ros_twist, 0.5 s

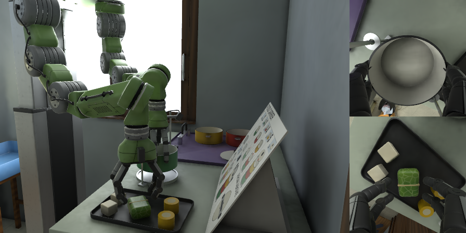R 534 -322 59, 0 0 -100, 72 70 0, 60, tips 18 -38 147, 18 38 146, -18 38 146, -18 -38 146. L 468 -92 89, 0 -1 -100, 60 -80 0, 126, tips 19 73 145, 18 -74 145, -18 -73 145, -18 72 146. Base. Camera 878 -874 384, -40 90 -19, 91 40 1

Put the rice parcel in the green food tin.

right_twist: {linear: {x: 0.001, y: 0.001, z: -0.053}, angular: {x: 0.00, y: 0.00, z: 0.00}}
right_gripper: {position: 0.038}
right_thumb: {thumb_x: 0.000, thumb_y: 0.025, thumb_z: 0.000}
right_index: {index_x: 0.000, index_y: -0.024, index_z: 0.000}
right_middle: {middle_x: 0.000, middle_y: -0.024, middle_z: 0.000}
right_ring: {ring_x: 0.000, ring_y: 0.024, ring_z: 0.000}
left_twist: {linear: {x: 0.000, y: 0.002, z: -0.053}, angular: {x: 0.00, y: 0.00, z: 0.00}}
left_gripper: {position: 0.123}
left_thumb: {thumb_x: 0.002, thumb_y: 0.072, thumb_z: -0.010}
left_index: {index_x: -0.002, index_y: -0.103, index_z: -0.008}
left_middle: {middle_x: -0.002, middle_y: -0.096, middle_z: -0.008}
left_ring: {ring_x: -0.002, ring_y: 0.100, ring_z: -0.006}
cmd_vel: {linear: {x: 0.000, y: 0.000}, angular: {z: 0.000}}
